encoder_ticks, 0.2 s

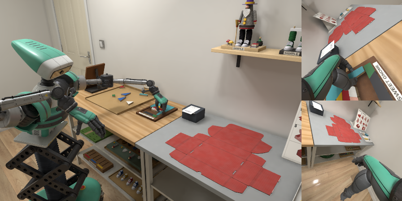R joints 47 117 -11 138 99 -62 44, 404 -290 226, 0 0 -100, 100 0 0, 96, tips 15 -12 123, 21 106 124, 4 106 125, -13 107 122, -28 104 102. L joints 90 46 -77 56 99 -57 -33, 695 311 33, -1 1 -100, -80 59 1, 10, tips 15 -29 124, 16 -62 125, 6 -45 63, -10 -43 56, -22 -42 51. Torso joints 174. Base. Camera 752 -1092 725, -8 92 -39, 100 8 -3
2584,3375,1920,3620,3175,1348,2546,96,15,-12,123,21,106,124,4,106,125,-13,107,122,-28,104,102,3074,2566,1171,2686,3174,1403,1678,10,15,-29,124,16,-62,125,6,-45,63,-10,-43,56,-22,-42,51,174,0,0,2048

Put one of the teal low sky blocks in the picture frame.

2584,3375,1919,3620,3175,1348,2546,96,15,-12,123,21,106,124,4,106,125,-13,107,122,-28,104,102,3070,2565,1171,2687,3173,1406,1678,0,16,-40,121,17,-51,123,6,-45,63,-10,-43,56,-22,-42,51,174,0,0,2048
